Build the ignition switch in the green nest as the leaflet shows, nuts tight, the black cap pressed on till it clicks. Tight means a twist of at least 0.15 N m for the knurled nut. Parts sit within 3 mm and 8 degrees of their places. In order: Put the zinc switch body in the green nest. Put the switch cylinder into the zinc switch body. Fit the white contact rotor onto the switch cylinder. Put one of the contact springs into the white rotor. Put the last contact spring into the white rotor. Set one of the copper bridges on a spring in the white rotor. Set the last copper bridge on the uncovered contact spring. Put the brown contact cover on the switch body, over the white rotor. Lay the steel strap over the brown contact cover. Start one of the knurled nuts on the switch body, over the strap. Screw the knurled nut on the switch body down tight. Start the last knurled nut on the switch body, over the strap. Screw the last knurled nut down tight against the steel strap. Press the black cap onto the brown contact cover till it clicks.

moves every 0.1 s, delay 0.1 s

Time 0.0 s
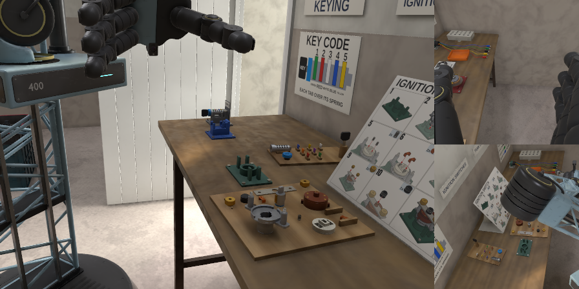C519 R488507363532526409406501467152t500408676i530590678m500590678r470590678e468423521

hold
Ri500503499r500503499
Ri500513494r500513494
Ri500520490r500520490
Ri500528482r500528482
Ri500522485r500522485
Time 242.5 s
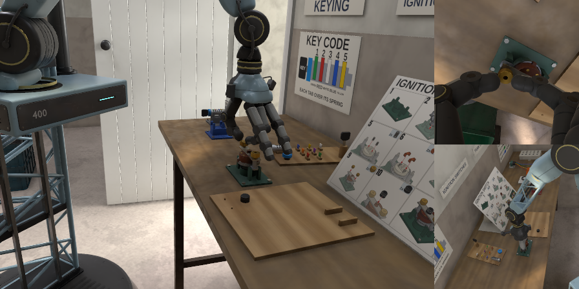C519 R522573470500600500566500425014t500479658i530615664m500516660r470612667e453412475

R500500500499551500500i500492505r500492505
R500500500499551500500i500492505r500496502
R500501500499551500500i500492505
R500501500499551500500i500492504r500498501
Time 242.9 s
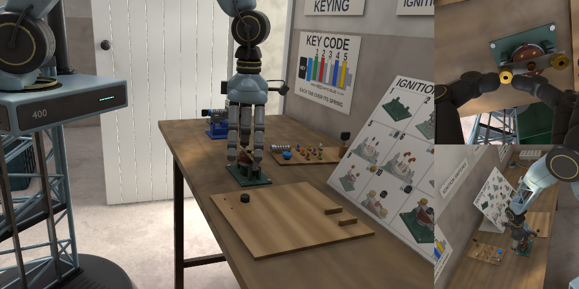C519 R521573470500600501487501401014t500479658i530605671m500516660r470604672e453413484

R500501500499552500500r500495503
R500501500499552500500
R500501500499551500500i500496502
R500501500499551500500
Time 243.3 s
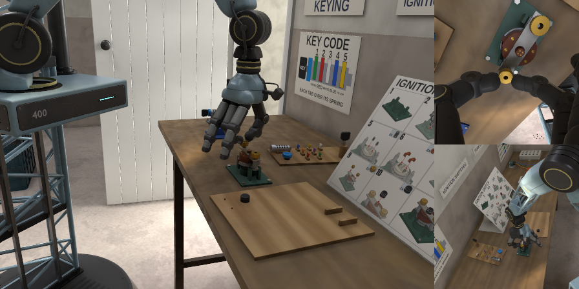C519 R521573470500600500422501437014t500479658i530598675m500517660r470601674e453414494

R500501500499551500500
R500501500499551501500
R500500500499548501500
R500500500499530500500
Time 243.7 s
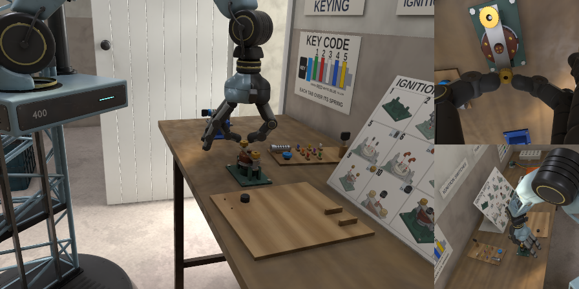C519 R521574470500600500400500507014t500479658i530595676m500517661r470600675e453418505

R500501500500511500500
R499500499
hold
Rt500505497m500490495
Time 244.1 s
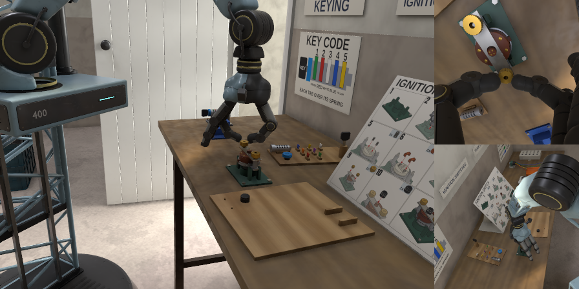C519 R521573470500600500403500525014t500479658i530595676m500517661r470600675e453420509

Rt500502499m500497498
R500500499500498500500t500499500m500501500
R500500499500496500500
R500500500500493500500t500498500m500501500
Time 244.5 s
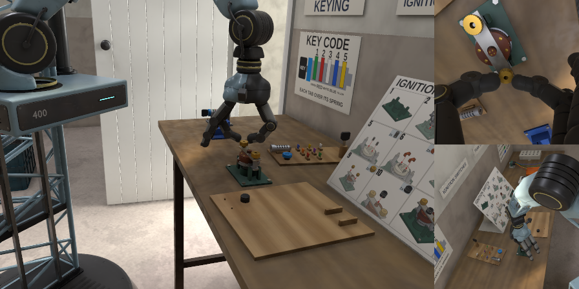C519 R521574470500600500403500523014t500479658i530595676m500517661r470600675e453419509

R500500500500484500500t500497500i500505497m500503500r500504497
R500500500500475500500t500497500i500517491m500505500r500514491
R500500499501463500500i500520488m500504500r500519487
R500500499501454500500t500499500i500516490r500516489
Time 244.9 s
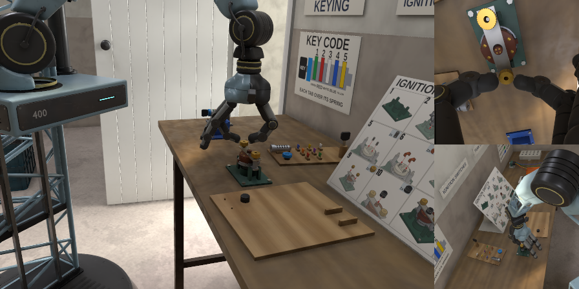C519 R521574470500600500400500495020t500477658i530605672m500520661r470608670e453418506

R500499498501449500500i500514490r500512491
R500499499501448500500i500511491r500507494
R500500500501449500500m500500499r500505496
R500500500500449500500i500503497
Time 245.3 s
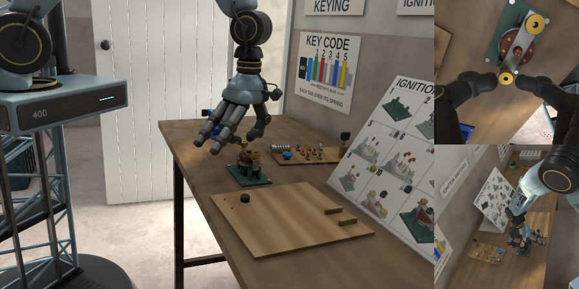C519 R521574470500600500430500429023t500476658i530621660m500522661r470622659e453415495

R500499500500449500500i500505496r500504496
R500499499501449500500i500505496r500502498
R501500499501449500500i500505496r500502498
R501500499501448500500r500503497
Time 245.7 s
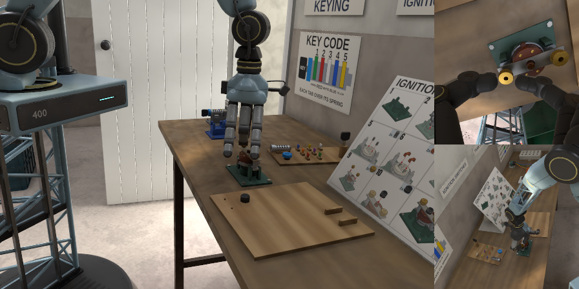C519 R522574470500600500498500400022t500476658i530624658m500522660r470622659e453413485

R500500500501448500500i500501499
R500500500501449500500
R500500500501449500500
R500500500501449500500
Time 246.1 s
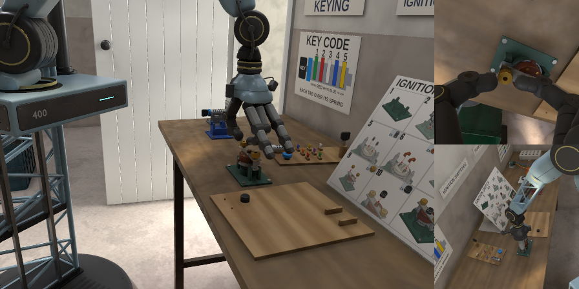C519 R522574470500600500568500426022t500476658i530625657m500522660r470622659e453412476

R500500500501449500500
R500500500501449500500
R500500500501449500500
R500500500500452500500
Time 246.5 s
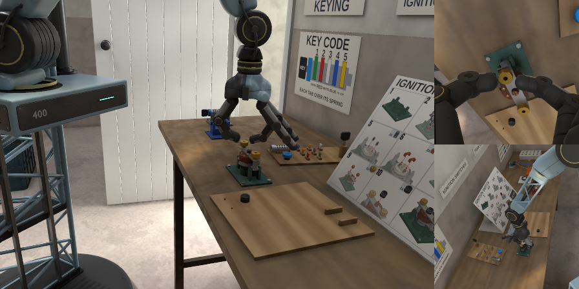C519 R522574470500600500600500493022t500476658i530625657m500522660r470622659e453412467

R500500500500470500500
R500500500500489501500
hold
hold
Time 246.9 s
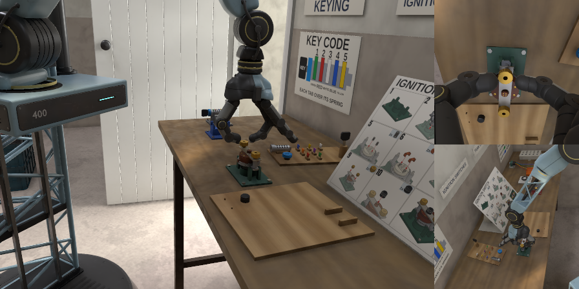C519 R522574470500600500595500530022t500476658i530625657m500522660r470622659e453412461

R499500500500502499500t500502500m500499500r500502498
R499499500500503499500t500505500m500495500
R499499500500505500500
R500500500500508500500t500504500m500495500r500503497
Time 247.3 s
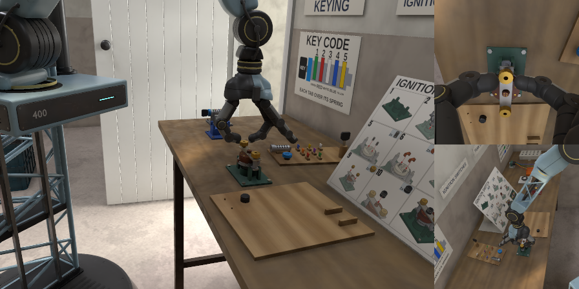C519 R522573470500600500596500527018t500478658i530625657m500519660r470621660e453412461

R500501500500516500500t500504500m500495500
R500500500500525500500t500499499m500499499
R500500499500537500500t500502498i500497503m500494497r500501499
R499501500500546500500t500505496i500493506m500490494r500497502
